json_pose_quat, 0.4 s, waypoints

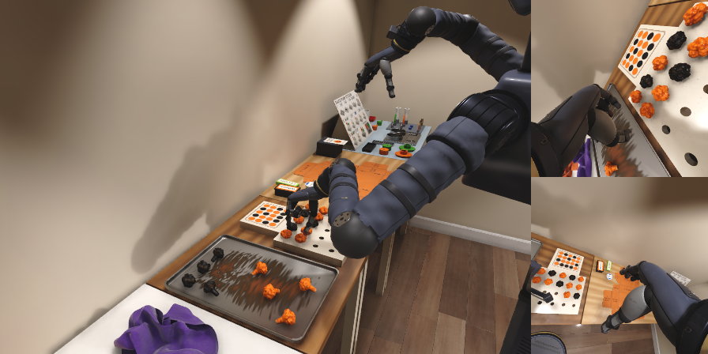R 440 34 476, 0 0 -100, 100 0 0, 96, tips 15 -12 123, 21 106 124, 4 106 125, -13 107 122, -28 104 102. L 472 310 102, -5 33 -94, -98 -18 -1, 30, tips 15 -16 124, 15 -78 126, 7 -44 74, -10 -40 66, -21 -39 59. Base. Camera -187 1017 673, 69 -60 -40, -66 -75 1
{"right": {"position": [0.440, 0.034, 0.476], "rotation": [0.000, -0.707, -0.707, 0.000], "gripper": 0.096, "thumb": [0.015, -0.012, 0.123], "index": [0.021, 0.106, 0.124], "middle": [0.004, 0.106, 0.125], "ring": [-0.013, 0.107, 0.122], "little": [-0.028, 0.104, 0.102]}, "left": {"position": [0.472, 0.310, 0.102], "rotation": [0.110, -0.757, 0.632, 0.126], "gripper": 0.030, "thumb": [0.015, -0.016, 0.124], "index": [0.015, -0.078, 0.126], "middle": [0.007, -0.044, 0.074], "ring": [-0.010, -0.040, 0.066], "little": [-0.021, -0.039, 0.059]}, "base": [0.000, 0.000, 0.000]}

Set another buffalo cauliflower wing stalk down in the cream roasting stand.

{"left": {"position": [0.464, 0.409, 0.084], "rotation": [0.286, -0.573, 0.736, 0.221], "gripper": 0.031, "middle": [0.007, -0.044, 0.073], "little": [-0.021, -0.039, 0.060]}}
